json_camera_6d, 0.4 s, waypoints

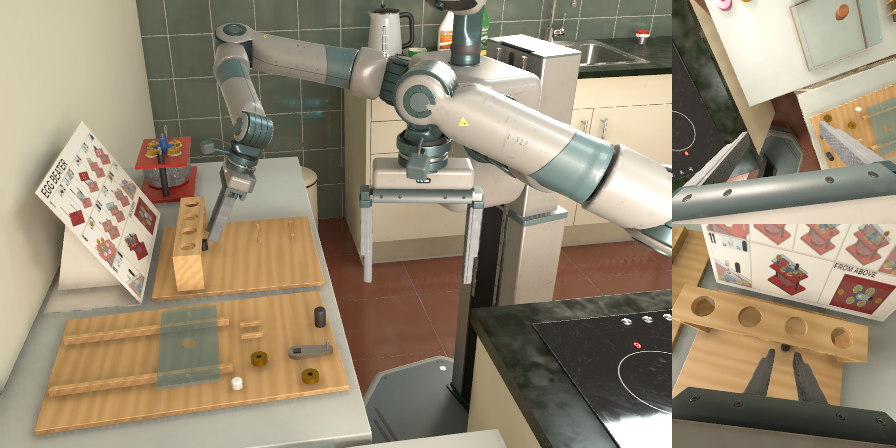R -282 18 1487, -40 86 33, -23 -44 87, 34. L 115 68 918, 1 89 46, -100 -1 5, 128. Base. Camera 743, -1 -89 -46
{"right": {"position": [-0.282, 0.018, 1.487], "rotation": [-0.887, -0.269, -0.376, -0.233, -0.443, 0.866], "gripper": 0.034}, "left": {"position": [0.115, 0.068, 0.918], "rotation": [-0.051, 0.456, -0.888, -0.999, -0.012, 0.051], "gripper": 0.128}, "base": [0.000, 0.000, 0.000]}

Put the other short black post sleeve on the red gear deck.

{"right": {"position": [-0.303, 0.041, 1.496], "rotation": [-0.887, -0.269, -0.376, -0.233, -0.442, 0.866], "gripper": 0.034}, "left": {"position": [0.115, 0.068, 0.918], "rotation": [-0.051, 0.456, -0.888, -0.999, -0.012, 0.051], "gripper": 0.128}, "base": [0.000, 0.000, 0.000]}
